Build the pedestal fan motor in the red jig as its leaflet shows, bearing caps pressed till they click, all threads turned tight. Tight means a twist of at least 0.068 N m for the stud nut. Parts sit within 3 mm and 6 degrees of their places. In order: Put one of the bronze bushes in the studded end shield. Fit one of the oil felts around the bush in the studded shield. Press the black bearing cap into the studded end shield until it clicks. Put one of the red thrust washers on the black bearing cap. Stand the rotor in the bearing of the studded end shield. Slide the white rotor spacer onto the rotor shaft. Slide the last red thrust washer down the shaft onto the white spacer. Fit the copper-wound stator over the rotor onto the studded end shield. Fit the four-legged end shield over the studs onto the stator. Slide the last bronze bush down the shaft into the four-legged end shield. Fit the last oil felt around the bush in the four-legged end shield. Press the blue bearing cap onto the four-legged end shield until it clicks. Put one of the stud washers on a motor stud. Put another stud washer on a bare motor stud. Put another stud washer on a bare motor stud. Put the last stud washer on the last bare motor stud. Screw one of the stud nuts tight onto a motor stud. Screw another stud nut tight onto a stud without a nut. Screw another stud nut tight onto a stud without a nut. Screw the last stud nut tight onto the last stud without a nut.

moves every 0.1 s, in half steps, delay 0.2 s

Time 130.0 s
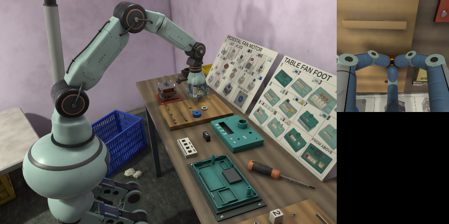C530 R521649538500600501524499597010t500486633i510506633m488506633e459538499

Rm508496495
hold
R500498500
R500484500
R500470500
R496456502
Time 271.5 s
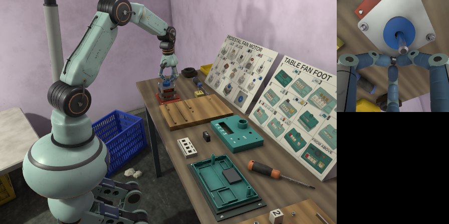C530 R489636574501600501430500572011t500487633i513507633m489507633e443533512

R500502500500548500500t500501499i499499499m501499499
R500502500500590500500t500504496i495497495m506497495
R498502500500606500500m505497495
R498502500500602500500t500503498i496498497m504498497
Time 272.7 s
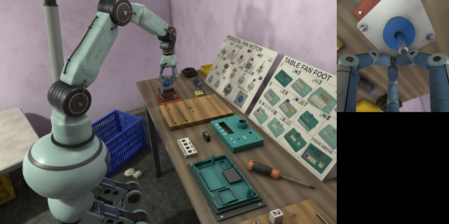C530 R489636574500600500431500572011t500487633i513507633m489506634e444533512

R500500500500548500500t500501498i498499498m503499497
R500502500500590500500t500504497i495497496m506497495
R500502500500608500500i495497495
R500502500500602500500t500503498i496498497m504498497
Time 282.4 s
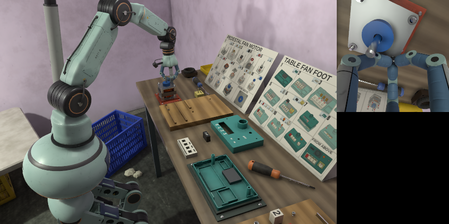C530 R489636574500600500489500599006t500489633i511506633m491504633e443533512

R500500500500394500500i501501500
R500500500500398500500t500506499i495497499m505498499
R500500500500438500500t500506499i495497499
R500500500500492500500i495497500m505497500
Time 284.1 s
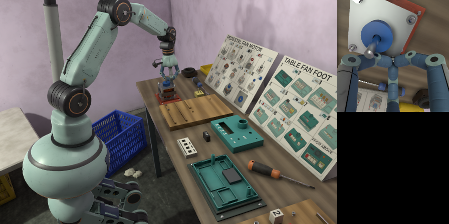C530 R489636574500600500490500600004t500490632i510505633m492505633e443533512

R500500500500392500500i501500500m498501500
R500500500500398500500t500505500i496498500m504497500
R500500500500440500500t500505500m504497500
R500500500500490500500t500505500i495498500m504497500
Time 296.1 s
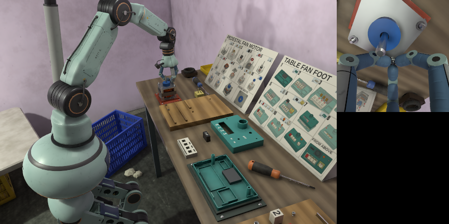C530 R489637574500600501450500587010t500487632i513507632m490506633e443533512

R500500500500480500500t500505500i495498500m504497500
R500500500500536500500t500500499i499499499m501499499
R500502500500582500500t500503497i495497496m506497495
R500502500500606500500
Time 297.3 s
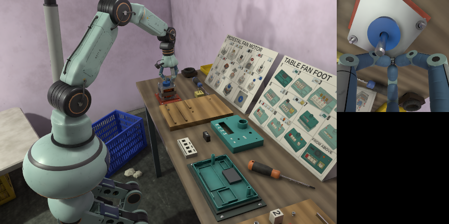C530 R489637574500600501459499591010t500487633i512507633m490506633e443533512

R500500500500480500500t500505500i495498500m505497500
R500500500500536500500t500501499i498499498m502499498
R500502500498584500500t500503497i494496495m505497495
R500502500498606500500
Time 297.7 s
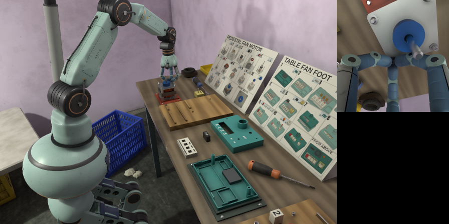C530 R489637574500600501420500560006t500489634i510506634m491505634e443533512

R500502500500608500500i495498497m504497497
R500502500500572500500t500501499i498500499m501499499
R500502500500522500500t500499501i501502501m499500501
R500502500500464500500t500497501i503503501m497501501
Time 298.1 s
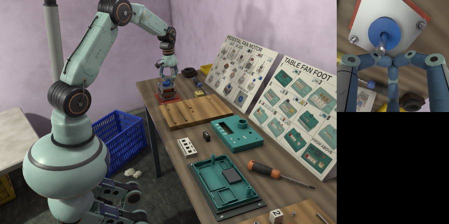C530 R489637574500600500485500599005t500489632i510504632m492505632e444534512

R500502500500416500500
R500500500500394500500i502501500
R500500500500394500500t500505499i496498499m504498499
R500500500500430500500t500506499i495497499m505497499
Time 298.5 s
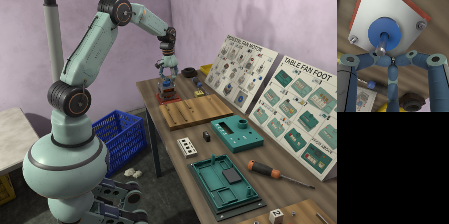C530 R489637574500600500459500591009t500487633i512507633m490506633e444534512

R500500500500478500500t500506499
R500500500500536500500t500501499i498499498m502499498
R500502500500584500500t500503497i495497496m506497495
R500502500500604500500
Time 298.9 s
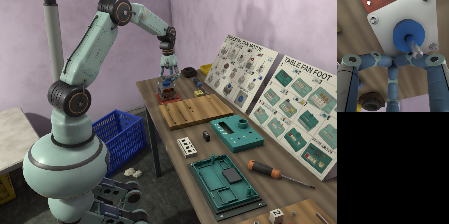C530 R489637574500600500420500560005t500490634i511506634m491505634e443533512

R500502500500608500500t500504497
R500502502500574500500i494497496
R500500502500528500500t500505496i493497495m507497495
hold
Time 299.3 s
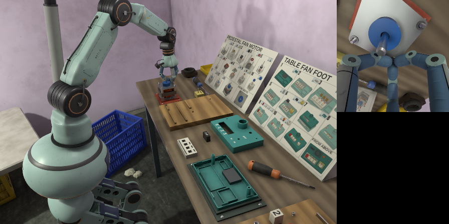C530 R489637574500600500485500599005t500490633i511505633m492504633e444534512

Rt500506495i492496494m508496494
Rt500506496i493497495m508497495
R500500502500496500500t500502498i497498498m503499498
R500500502500490500500t500499500i501500500m499501500
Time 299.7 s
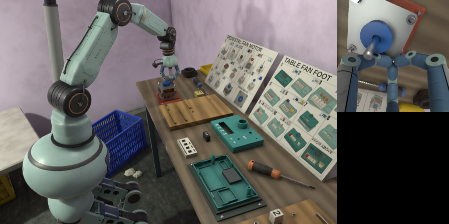C530 R489637574500600500491500600005t500490633i510506633m491504633e444534512

R500500502500458500500t500497500i503501500m497502500
R500502500500416500500
R500502500500394500500i502500500
R500500500500396500500t500504500i497499500m504499500
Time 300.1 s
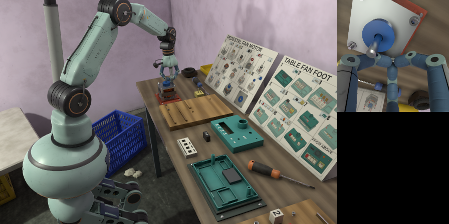C530 R489637574500600500468500595008t500488632i511506632m490505632e444534512

R500500500500430500500t500505500i496498500
R500500500500480500500t500505500i496498500m505498500
R500500500500536500500t500501499i499499499m501499499
R500502500500584500500t500503497i495497496m505497496
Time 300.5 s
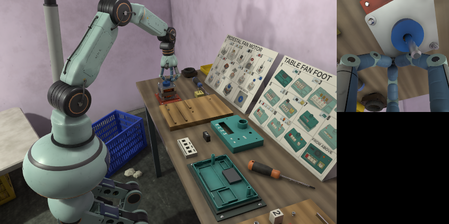C530 R489637574500600500420500560006t500490633i511506633m491505633e444534512

R500502500500606500500
R500502500500608500500i496498497m504498497
R500500500500572500500t500502499i498499499m502499499
R500500500500520500500t500499500i501500500m500501500
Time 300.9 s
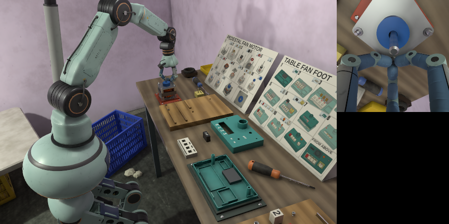C530 R489637574500600500459500591005t500489633i511506633m492504633e444533512

R500502502500462500500t500497500i503502500m497502500
R500502502500416500500
R500500500500396500500i501501500
R500500498500394500500t500504500i496499500m504498500
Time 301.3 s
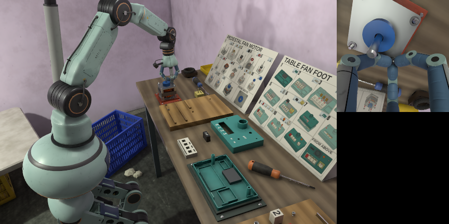C530 R489637574500600500468500595009t500488633i512506633m491505633e444534512

R500500500500430500500t500506500i495498500
R500500500500480500500
R500500500500536500500t500501499i498499499m502499499
R498502500500582500500t500503496i494497495m506497495
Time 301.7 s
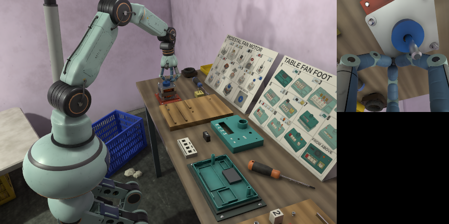C530 R489637574500600501420500560006t500490633i511507633m491505633e444534512

R498502500500606500500
R500502500500610500500t500503498i496498497m504497497
R500502500500570500500t500501500i499499500m501499499
R500502502500522500500t500499501i501501501m499500501
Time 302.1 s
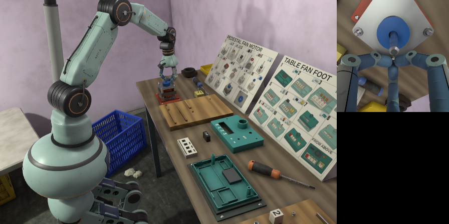C530 R489637574501600501469500595005t500490632i510505632m492505633e443533512

R500502502500464500500t500497501i503502501m497501501
R500502500500418500500t500497501i504502501m496502501
R500502500500394500500i502501500
R500500500500394500500t500505499i496498499m504497499
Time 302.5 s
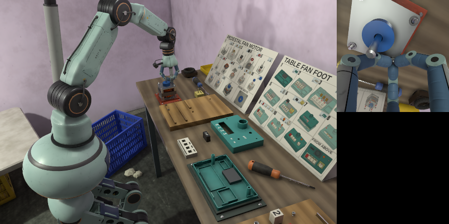C530 R489637574501600500478500598006t500489633i511506633m492505633e443533512

R500498500500430500500t500506499
R500498500500480500500t500506499i495498499m505497499
R500500500500534500500t500501499i498499499m502499498
R500502500500578500500t500503496i495497496m505497495
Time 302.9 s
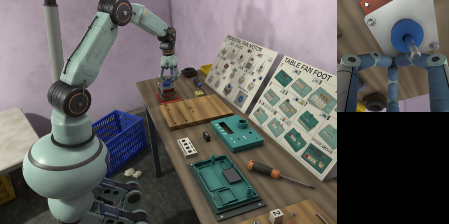C530 R489637574501600501421500561006t500490633i511506633m491505634e443533512

R500502500500600500500
R500502500500600500500t500503498m505498497
R500500500500566500500t500502499i498499499m502500499
R500500502500520500500t500500501i501501501m500501501
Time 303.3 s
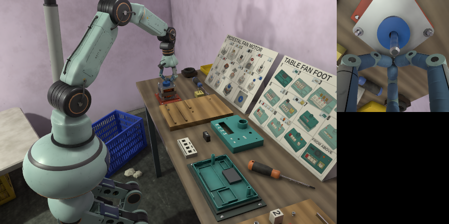C530 R489637574501600501467500594005t500490633i511506633m491504633e443533512

R500502502500466500500t500497500i503502500m498502500
R500502502500422500500t500497500m497502500
R500502500500400500500i502501500
R500500500500400500500t500505500i496498500m504498500
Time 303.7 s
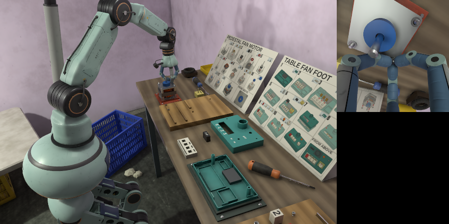C530 R489637574501600501466500594008t500488633i512507633m491505633e443533512

R500498500500436500500
R500500500500480500500t500506500i495497500
R500500500500534500500t500502498i498499498m502499498
R500502500500578500500t500504496i494497495m505497495
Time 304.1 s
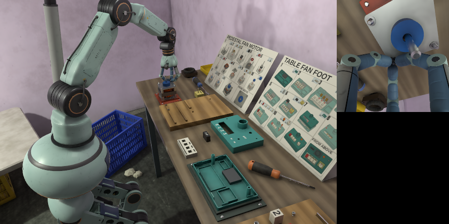C530 R489637574501600501420500561006t500490634i511506634m492505634e443533512

R498504500500600500500i494497495
R498502500500602500500i495498496
R498502500500566502500t500502499i498499499m502499499
R500502502500520502500t500499501i501501501m499500501
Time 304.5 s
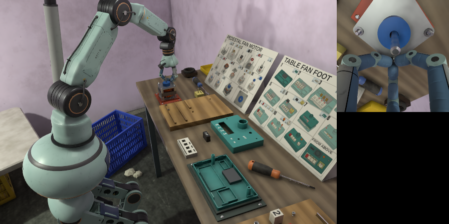C530 R489637574501600501457500591005t500490633i511505633m492505633e443533512

R500502502500466500500t500497501i503502501m497501501
R500502502500422500500t500496501i504503501m496502501
R500502500500400500500i502501500
R500500500500398500500t500505499i496498499m504497499
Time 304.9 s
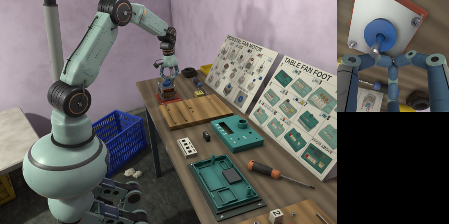C530 R489637574500600501474499597006t500489633i511506633m492505633e444533512

R500500500500436500500i494497499
R500500500500482500500t500506499m505497499
R500500500500534500500t500502498i498499498m502499498
R500502500500580500500t500504496i495497495m506497495
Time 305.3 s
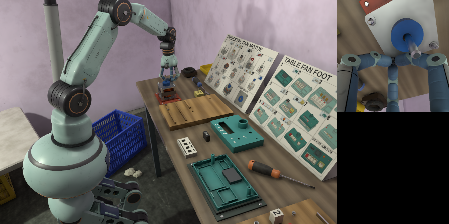C530 R489637574500600501421500561006t500490633i511506633m491505633e444534512

R500502500500600500500
R500502500500600500500t500504497i495498497m505497497
R498502500500566500500t500502499i498499499m502499499
R498502502500520500500t500499500i501501500m499501500
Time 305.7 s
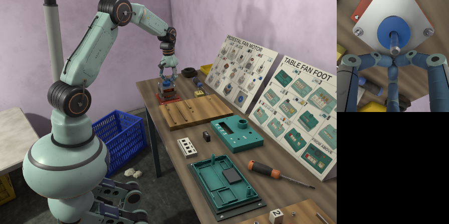C530 R489637574500600501458499591005t500490633i511506633m492505633e444534512

R500502502500466500500t500497500i503502500m497502500
R500502502500422500500t500497500
R500500500500402500500i501500500
R500500500500398500500t500504500i497499500m504498500
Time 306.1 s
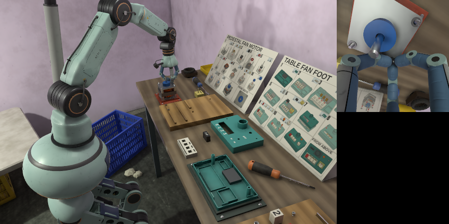C530 R489637574500600501474499597007t500489633i512506632m491505633e444534512

R500500500500434500500t500506499i495498500
R500500500500482500500m505497499
R500500500500536500500t500501499i499499499m502499499
R500502500500578500500t500504497i495497496m505497496
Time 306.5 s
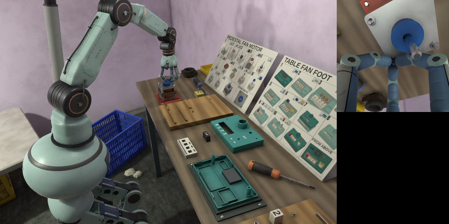C530 R489637574500600501421500561006t500490633i511506633m491505633e444534512

R498502500500598500500
R498502500500602500500
R500502500498568500500
R500502500500528500500t500504497i494498496m505497496
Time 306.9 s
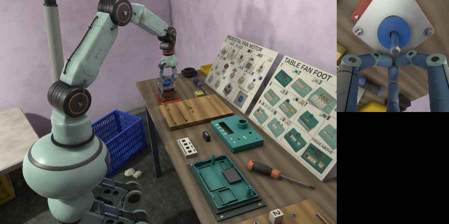C530 R489637574500600501466499594004t500490633i511505632m493505633e444533512

R498502502500506500500
Rt500505496i493497495m506496495
Rt500505497i494497496
R500502500500496500500t500502499i497499498m502498498
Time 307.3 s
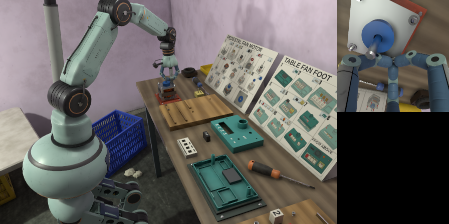C530 R489637574500600501487500599004t500490633i511505632m492505633e444533512

R500502500500492500500t500499500i501500500m499500500
R500502502500460500500t500497500i503502500m497502500
R500502502500422500500
R500500500500402500500i501501500
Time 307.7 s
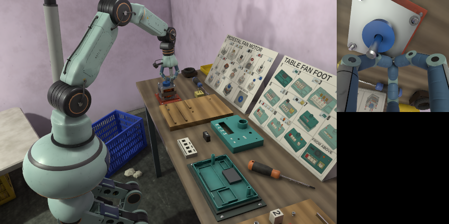C530 R489637574500600500481500598005t500490632i511505632m492504632e444534512

R500500498500400500500t500504500i497499500m503498500
R500500500500434500500t500505500i496498500
R500500500500480500500t500505500i496498500m504497500
R500500500500534500500t500501500i499500500m501499499
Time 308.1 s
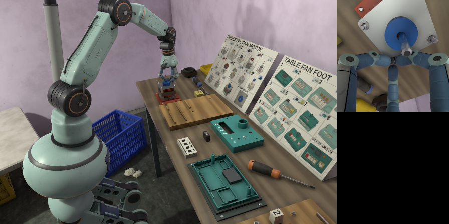C530 R489637574500600500427500568009t500488633i512507632m490506633e444534512

R500502500500578500500t500503497i495498497m505497496
R500502500500600500500i495498496
R500502500500602500500i496498497m504498497
R500502500500566500500t500501499i498499499m502499499
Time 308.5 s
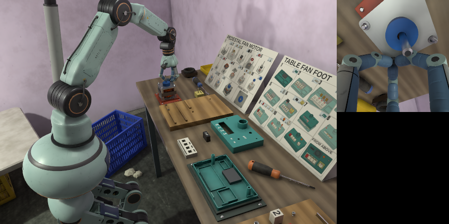C530 R489637574500600500449500586005t500490633i511506633m491505633e444534512

R500500502500520500500t500500501i501501500m500501500
R500500502500464500500t500497500i503502500m497502500
R500502502500422500500t500497500
R500502500500400500500i501500501
